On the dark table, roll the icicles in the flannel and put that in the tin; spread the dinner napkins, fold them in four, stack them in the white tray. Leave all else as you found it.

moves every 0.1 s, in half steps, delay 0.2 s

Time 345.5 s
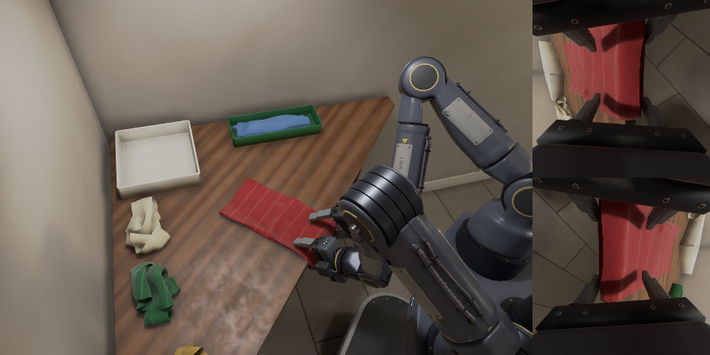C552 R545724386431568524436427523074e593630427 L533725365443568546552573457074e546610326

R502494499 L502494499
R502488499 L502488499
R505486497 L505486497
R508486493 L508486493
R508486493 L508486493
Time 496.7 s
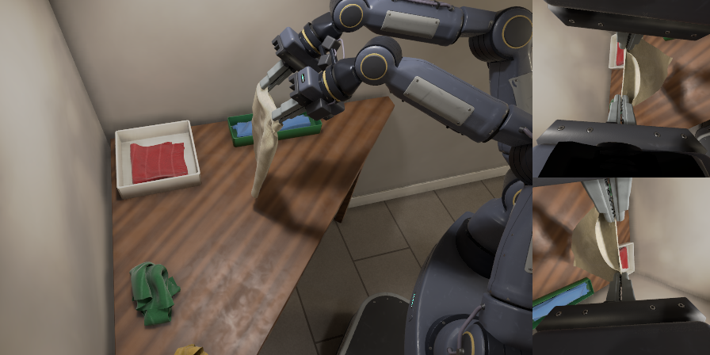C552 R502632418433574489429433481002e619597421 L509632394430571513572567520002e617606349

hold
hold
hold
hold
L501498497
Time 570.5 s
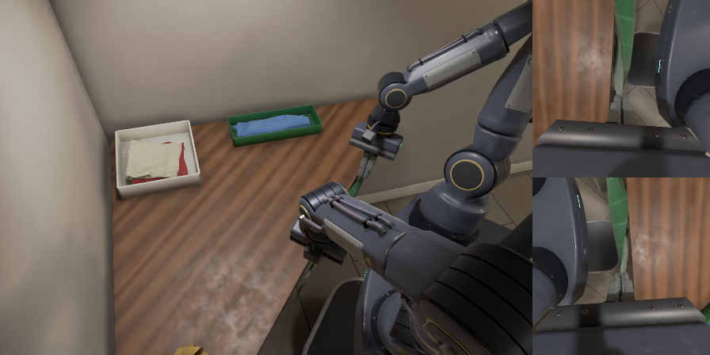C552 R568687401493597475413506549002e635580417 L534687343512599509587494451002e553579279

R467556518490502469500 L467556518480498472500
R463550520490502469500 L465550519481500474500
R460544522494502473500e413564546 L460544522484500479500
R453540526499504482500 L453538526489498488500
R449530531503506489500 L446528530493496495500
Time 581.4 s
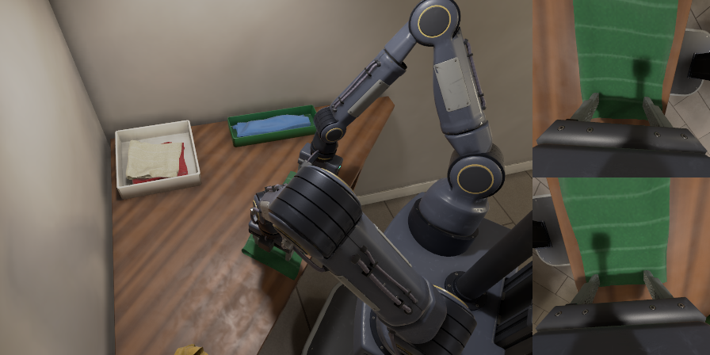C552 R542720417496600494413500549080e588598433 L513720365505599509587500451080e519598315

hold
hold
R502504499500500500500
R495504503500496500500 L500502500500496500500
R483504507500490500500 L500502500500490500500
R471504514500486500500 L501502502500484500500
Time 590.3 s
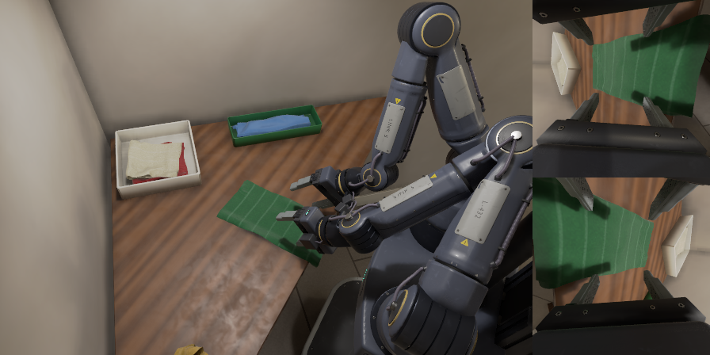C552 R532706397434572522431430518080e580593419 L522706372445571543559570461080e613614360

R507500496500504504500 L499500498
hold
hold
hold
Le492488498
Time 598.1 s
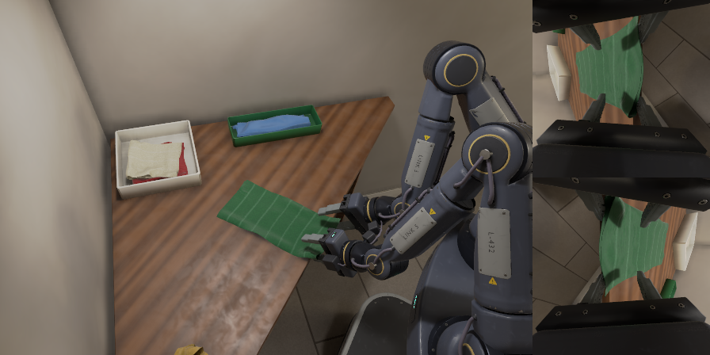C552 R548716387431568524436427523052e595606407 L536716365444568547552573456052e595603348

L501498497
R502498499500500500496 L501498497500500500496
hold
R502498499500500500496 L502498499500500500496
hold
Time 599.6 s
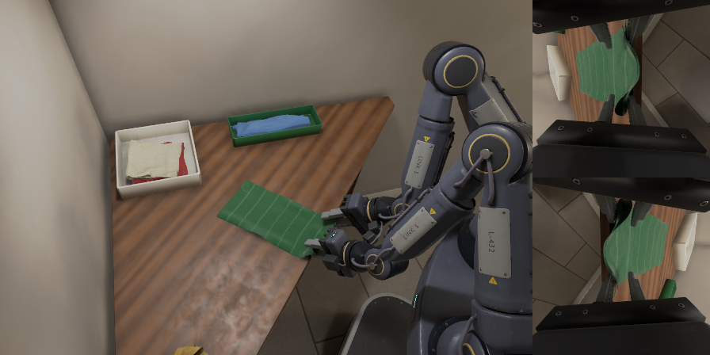C552 R548716386431568524436427523024e594606406 L536716365444568547552573456024e596603348

R501498497501500502496 L502500499500500500496
hold
R502500499500500500496 L501498497500500500496
L501498497
R500498500502502499497 L501498497500500500497
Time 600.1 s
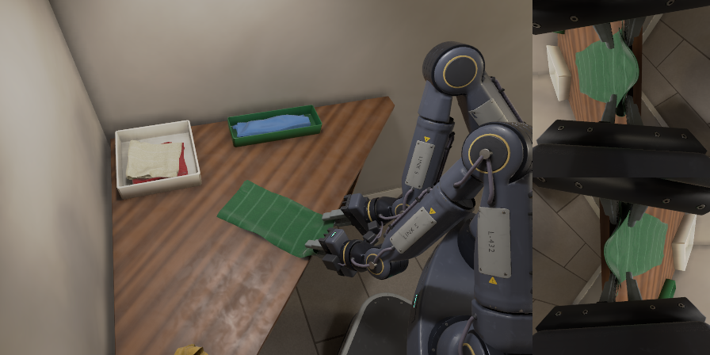C552 R548716386431568524436427523016e594606406 L536716366444568547552573456016e596603348

hold
R501498497500500500497 L502498499500500500497
hold
R502498499500500500497
hold
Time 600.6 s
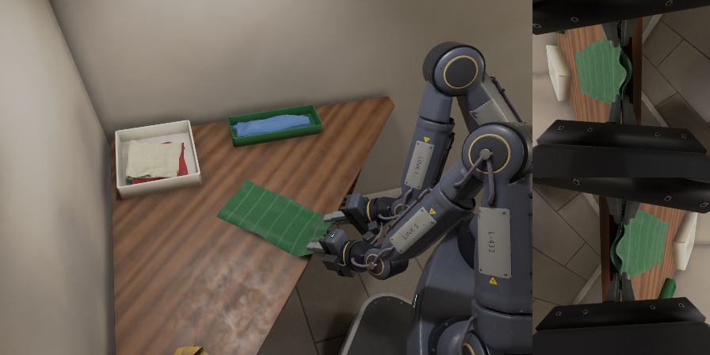C552 R548716386431568525436427523003e594606406 L536716365444569546553573456003e596603348

L499500498501500502497
R501500497500500500505
L501500497
R502500499 L502500499502500499505
L502500499
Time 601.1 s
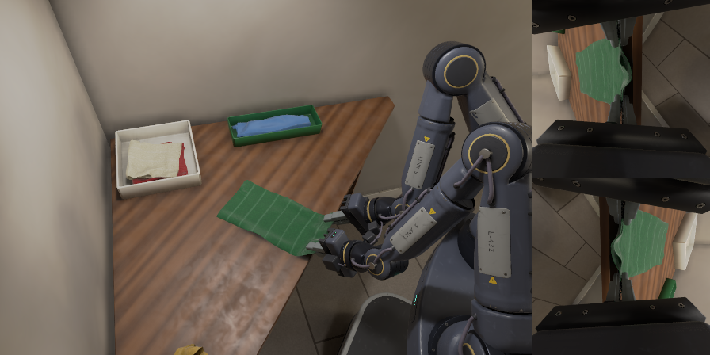C552 R548716386431568525436427523002e594606406 L536716365444568547552573456002e596603348

R503500498 L502500499500500500500
L501500497
hold
R501500497 L499500498
L502502499
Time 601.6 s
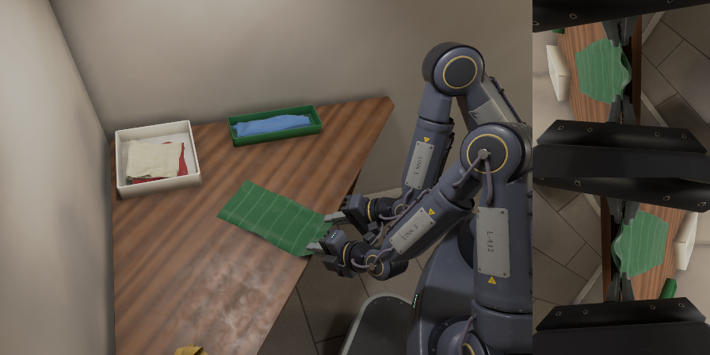C552 R549716386431568525436427523002e594606406 L536717365444568547552573456002e595604348

R503500498
R503500498 L501500497
hold
hold
L502500499
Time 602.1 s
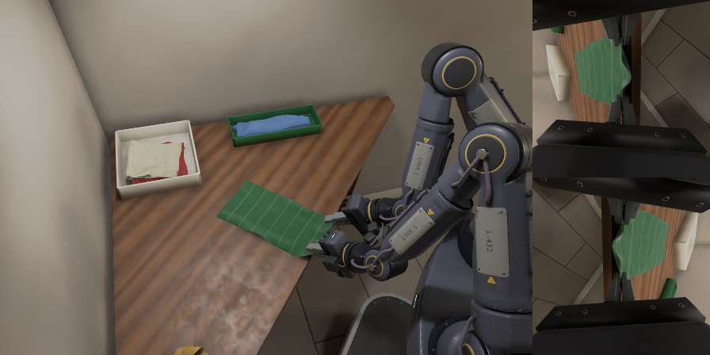C552 R549717386431568525436427523002e594606406 L536717365444568547552573456002e595604349

hold
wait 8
R498486501496502500500 L497484499503498496500
R493470504491506500500 L496468500504494491500
R490460508488508500500 L494458501505490488500
R489454509486510499500 L490452503507490487500
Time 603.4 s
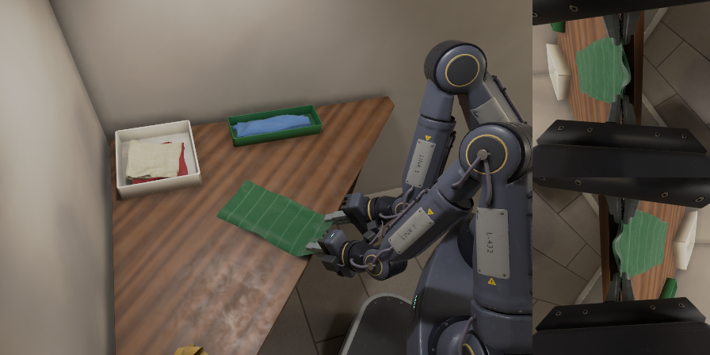C552 R548715386432569524436428526002e595605406 L535715365445569547554572458002e594603347

R483446511489506497500 L484446509505492488500
R477442513493502495500 L478444510500496491500
R474442515496500493500 L477440513498498492500
R472438516498500492500 L474436515498498492500
R472438516497498490500 L472438516498498492500
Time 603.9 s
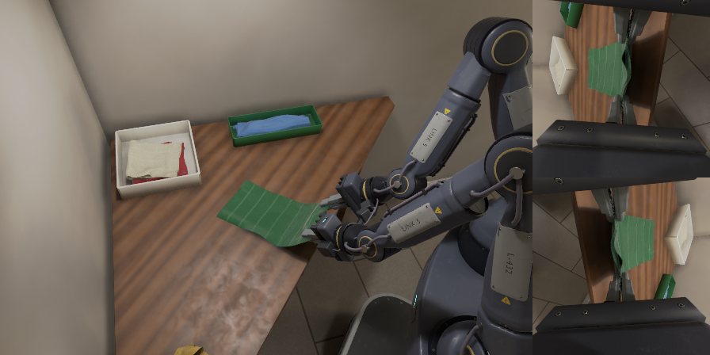C552 R543700390436574521435433536002e613590405 L530699368450574545565567463002e591586326

R470438517495498491500 L472440516496498493500
R469436517496500493500 L472438516496498493500
R471440518499498494500 L475438516498498492500
R470442519499494494500 L476440518499496494500
R468442520500492496500 L476442518500492496500
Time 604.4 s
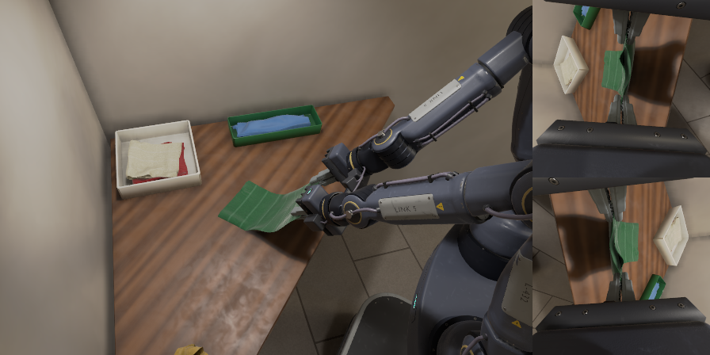C552 R535684394441578518430439537002e623583400 L523684372454578542570561463002e588580313

R467442523501488497500 L477442520501488497500
R466444526503486498500 L478444522502484499500
R464444527503484498500 L476446523504484500500
R463448525503484498500 L478446522504484500500
R462446526504484500500 L478444522503484501500
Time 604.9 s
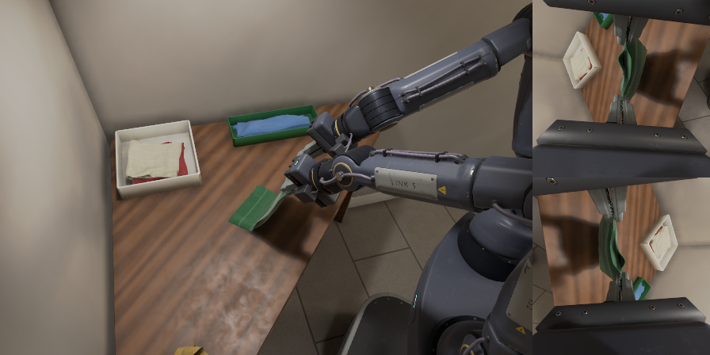C552 R525668401442580513425441530002e628584406 L516668378453580538575559470002e589578308

R462444526504484500500 L478444522503484501500
R463444528504484500500 L479446523503484501500e512508525
R463446528504484500500 L480446522504484500500e514510529
R466446526505482502500 L488446523504480503500e517510531
R470446524506478506500 L492446523505476504500e524512535
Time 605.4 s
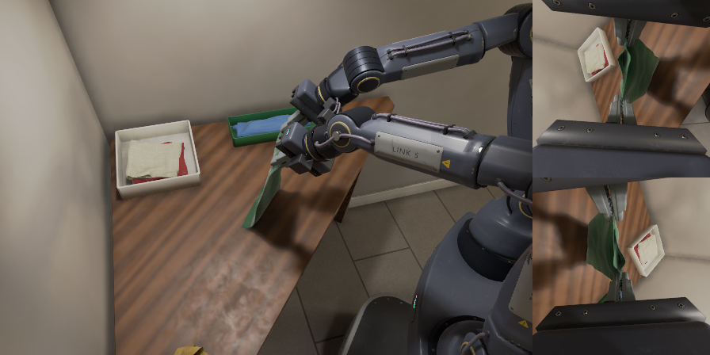C552 R514653409441581506421441516002e626589413 L510654384448579532579559484002e592579313

R473448522507474508500 L498448522504474507500
R475448521508470510500 L504448523505472509500
R475448521508470510500 L504448523506468510500
R479452521506472510500 L505452522506470510500
R483464514505478509500 L507464517504478507500
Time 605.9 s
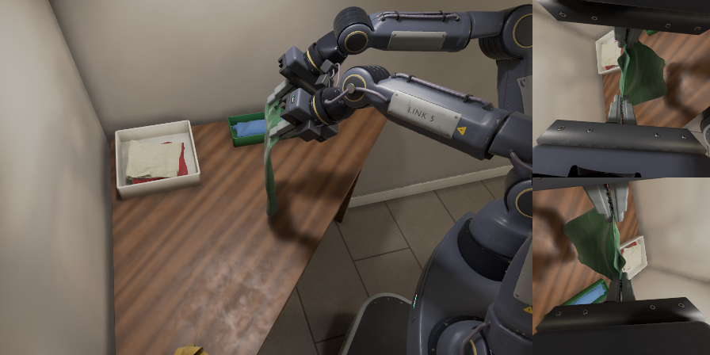C552 R506639416436577496423436494002e622594419 L509639391437575522577563506002e600583322

R489476509503486505500 L505476509503486505500
R495486503504494503500 L501486502502492503500
hold
hold
R500500496500500500500
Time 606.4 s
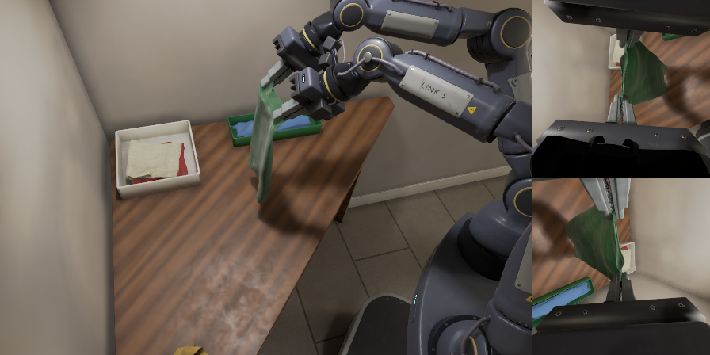C552 R503632419434574489428433480002e620598422 L509632395430571513571567520002e605588331

hold
hold
L503498496
R502498495 L502498495
hold
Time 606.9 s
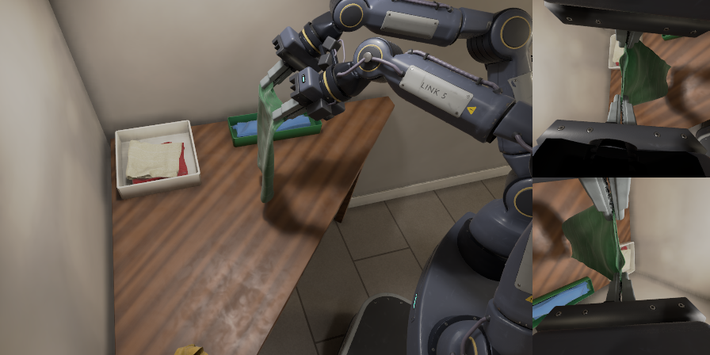C552 R503632419434574489428433481002e619598422 L509632395430571513572567519002e605587330

hold
hold
hold
hold
hold
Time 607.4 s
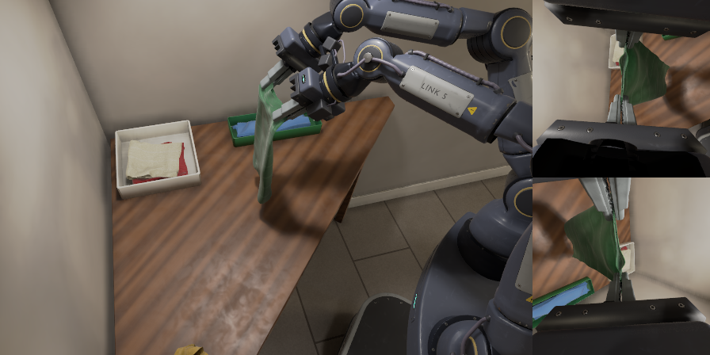C552 R503632419434574489428433481002e619598422 L509632394430571513572567519002e605587330

hold
B507500500
B520500500
B533500500
L494502501 B543500500
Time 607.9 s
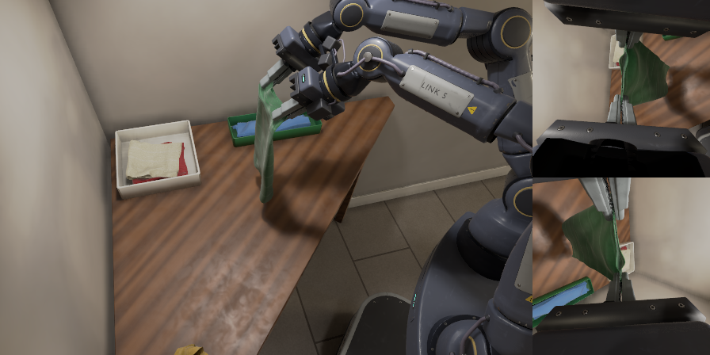C552 R502631419433574489429433480002e619598423 L508632395430570513571567520002e604587331

R497500499 B551500500
B557500500
B561500500
B561500500
L503498496 B558500500
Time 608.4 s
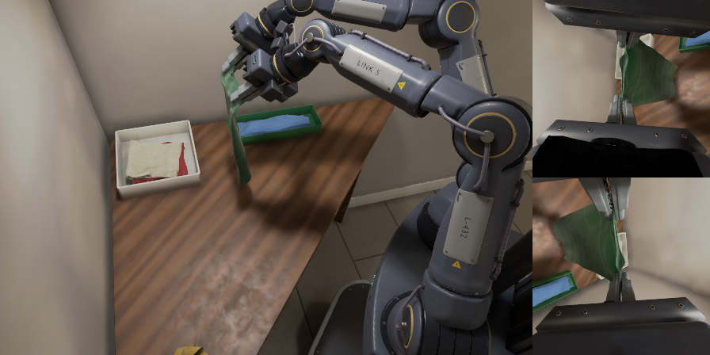C552 R477632433434574489428433481002e597598435 L484632409430571513572567519002e582587343

B554500500
B545500500
B537500500
B524500500
B512500500
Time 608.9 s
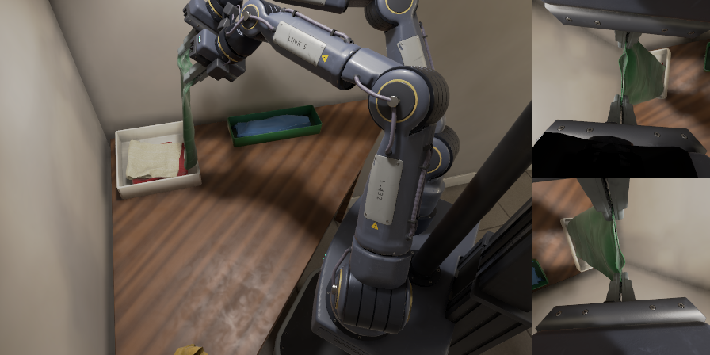C552 R450632448434574489428433481002e567598451 L457632424430571513572567519002e553587359

hold
hold
hold
hold
hold
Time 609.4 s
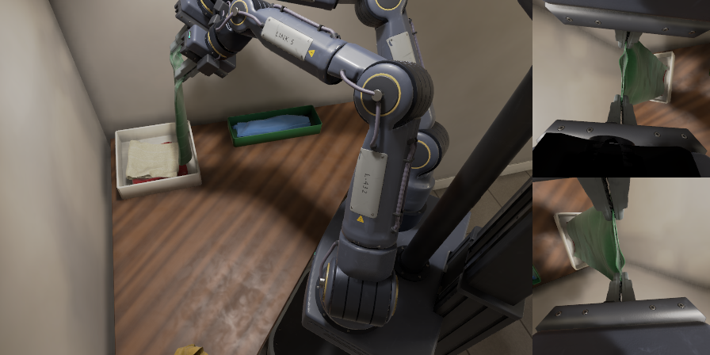C552 R448632449433574489429433481002e565598453 L455632425430570513571567520002e550587360

hold
hold
L501498497
hold
hold
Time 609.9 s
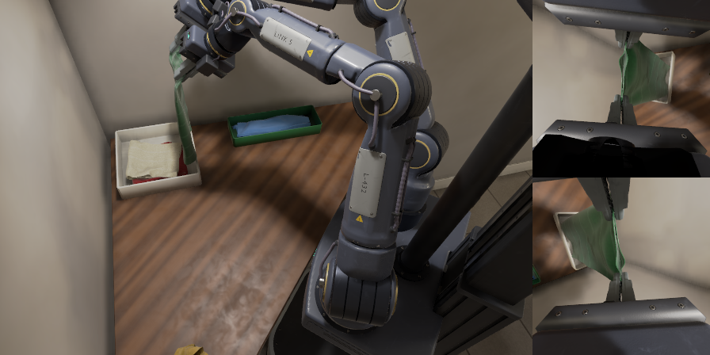C552 R447632449434574489428433481002e564598453 L454632425430571513572567519002e550587361

hold
hold
hold
hold
hold
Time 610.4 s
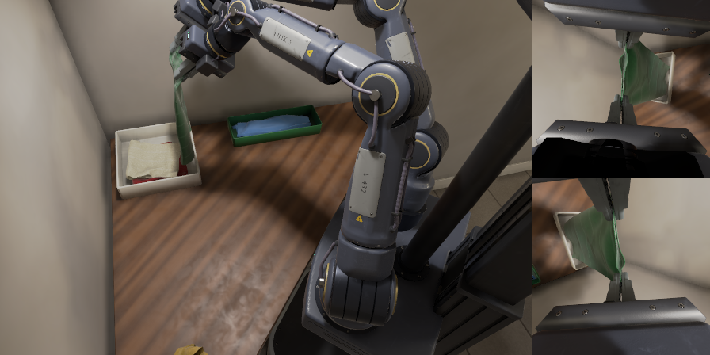C552 R447632449434574489428433481002e564598453 L454632425430571513572567519002e550587361

hold
hold
hold
hold
hold
